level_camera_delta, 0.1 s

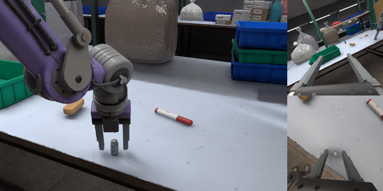R -68 362 597, -2 92 39, 100 0 5, 46. L -715 171 539, 62 9 78, 74 29 -61, 80. Camera 389, 0 36 93, 100 -1 0

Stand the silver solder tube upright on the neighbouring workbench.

R499499499500500500470 L500500500
